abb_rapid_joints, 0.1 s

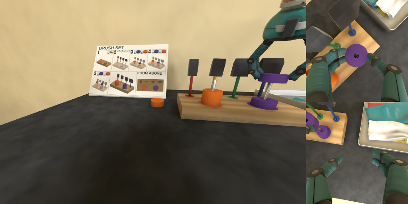R joints 90 141 -75 122 115 -54 89, 364 -511 179, 43 3 -90, 7 -100 0, 72, tips 0 -45 145, 12 44 147, -12 44 147. L joints 137 -7 -91 41 -73 61 -68, 483 -336 137, 27 -33 -91, -81 -58 -3, 47, tips 0 32 145, 12 -33 146, -12 -32 146. Torso joints 410. Base. Head 0 20. Camera 193 0 160, 94 0 -34, 0 -100 0
T_ROB_R: MoveAbsJ [90.1,141.4,-75.2,122.3,114.9,-53.5,88.7], vmax, fine, tool0;
T_ROB_R: g_MoveTo 72.1;
T_ROB_R: Set_thumb [0.0,-45.2,145.2];
T_ROB_R: Set_index [11.5,44.0,146.6];
T_ROB_R: Set_middle [-11.5,44.0,146.6];
T_ROB_L: MoveAbsJ [137.2,-7.2,-91.5,40.8,-72.5,61.4,-67.7], vmax, fine, tool0;
T_ROB_L: g_MoveTo 47.3;
T_ROB_L: Set_thumb [0.0,31.8,145.1];
T_ROB_L: Set_index [11.5,-33.0,146.5];
T_ROB_L: Set_middle [-11.5,-32.2,146.3];
Set_torso [410.0];
Set_base [0.0,0.0,0.0];
Set_head [0.0,20.1];

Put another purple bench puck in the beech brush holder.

T_ROB_R: MoveAbsJ [90.2,141.4,-75.2,122.3,114.9,-53.5,88.7], vmax, fine, tool0;
T_ROB_R: g_MoveTo 72.6;
T_ROB_R: Set_thumb [0.0,-45.4,145.2];
T_ROB_R: Set_index [11.5,44.7,146.5];
T_ROB_R: Set_middle [-11.5,44.4,146.6];
T_ROB_L: MoveAbsJ [136.7,-7.4,-91.8,41.0,-72.8,60.8,-67.4], vmax, fine, tool0;
T_ROB_L: g_MoveTo 32.3;
T_ROB_L: Set_thumb [0.0,14.6,140.4];
T_ROB_L: Set_index [11.5,-19.2,143.6];
T_ROB_L: Set_middle [-11.5,-19.4,143.5];
Set_base [0.0,-0.1,0.0];
